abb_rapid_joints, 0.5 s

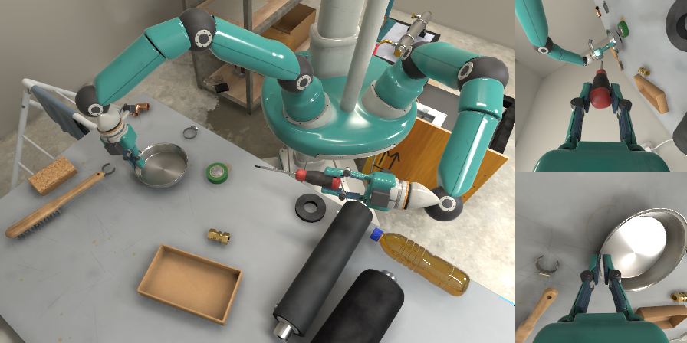R joints 71 27 70 -1 71 -56, 222 -678 37, 4 15 -99, 26 95 16, 7. L joints -22 60 73 66 80 -64, 453 -207 174, -47 -88 -12, 51 -16 -84, 31. Torso joints 438. Camera 846 -436 814, -57 9 -82, 16 99 0
T_ROB_R: MoveAbsJ [71.3,27.3,69.9,-1.4,71.4,-56.2], vmax, fine, tool0;
T_ROB_R: g_MoveTo 7.3;
T_ROB_L: MoveAbsJ [-22.1,59.6,72.7,66.2,80.2,-63.7], vmax, fine, tool0;
T_ROB_L: g_MoveTo 31.3;
Set_torso [437.8];

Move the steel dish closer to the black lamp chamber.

T_ROB_R: MoveAbsJ [65.5,19.8,75.4,-3.2,72.9,-50.2], vmax, fine, tool0;
T_ROB_R: g_MoveTo 0.0;
T_ROB_L: MoveAbsJ [-22.0,59.6,72.7,66.3,80.2,-63.7], vmax, fine, tool0;
T_ROB_L: g_MoveTo 0.4;
